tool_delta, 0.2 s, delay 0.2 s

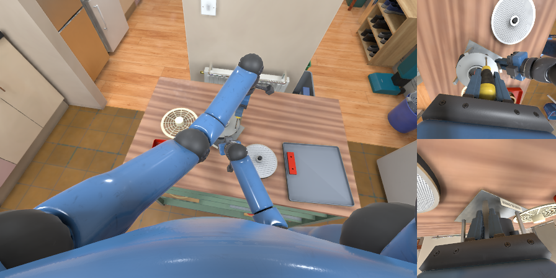R 83 822 430, -11 80 59, -98 0 -18, 15. L 130 629 487, -2 100 -1, -30 -1 -96, 27. Base. Head -1 61. Camera 873, 0 87 49, 100 0 0

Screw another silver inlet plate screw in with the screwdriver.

R500500500500500500485 L500500504500500501474 B500500500
